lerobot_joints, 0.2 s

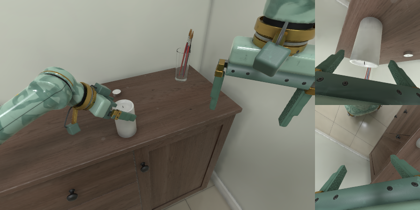R joints 128 17 -93 93 -103 114 -142, 474 -36 260, 0 0 -100, 0 100 0, 110. L joints 29 58 -11 126 80 -83 39, 535 293 109, 64 -29 -71, 40 91 0, 110. Torso joints 232. Camera 193 31 474, 71 28 -65, 37 -93 0
{"right_j1.pos": 128.4, "right_j2.pos": 17.3, "right_j3.pos": -93.2, "right_j4.pos": 92.9, "right_j5.pos": -103.1, "right_j6.pos": 114.3, "right_j7.pos": -142.2, "right_grip.pos": 100, "left_j1.pos": 29.1, "left_j2.pos": 57.7, "left_j3.pos": -11.3, "left_j4.pos": 126.1, "left_j5.pos": 80.2, "left_j6.pos": -82.8, "left_j7.pos": 39.1, "left_grip.pos": 100, "t1.pos": 231.6}

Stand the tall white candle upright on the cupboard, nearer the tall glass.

{"right_j1.pos": 128.4, "right_j2.pos": 17.3, "right_j3.pos": -93.2, "right_j4.pos": 92.9, "right_j5.pos": -103.1, "right_j6.pos": 114.3, "right_j7.pos": -142.2, "right_grip.pos": 100, "left_j1.pos": 28.7, "left_j2.pos": 54.8, "left_j3.pos": -13.4, "left_j4.pos": 124.5, "left_j5.pos": 76.2, "left_j6.pos": -81.5, "left_j7.pos": 37.8, "left_grip.pos": 100, "t1.pos": 231.7}
